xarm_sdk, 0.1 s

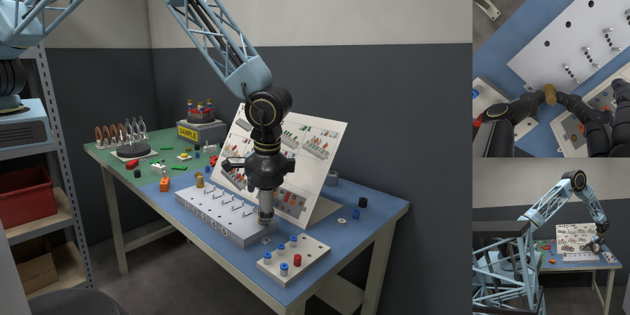R 572 -525 62, 9 12 -99, 59 79 15, 13, tips 0 -21 175, 30 105 172, 0 15 177, -30 105 172. Base. Camera 150 -1007 443, 54 77 -35, 82 -57 0
arm.set_servo_cartesian([572.1, -524.9, 62.3, 171.3, 0.2, 143.4])
arm.set_gripper_position(71)
arm.move_thumb(0.0, -21.2, 175.1)
arm.move_index(30.3, 104.8, 171.5)
arm.move_middle(0.0, 14.9, 177.0)
arm.move_ring(-30.3, 104.7, 171.5)
base.move(0.0, 0.0, 0.0)

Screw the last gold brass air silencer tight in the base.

arm.set_servo_cartesian([571.1, -521.4, 62.0, 170.9, -0.4, 114.9])
arm.set_gripper_position(1)
arm.move_thumb(0.0, 9.3, 159.9)
arm.move_index(30.3, 99.0, 175.1)
arm.move_middle(0.0, -27.2, 149.8)
arm.move_ring(-30.3, 98.8, 175.2)
base.move(-0.1, 0.0, 0.0)
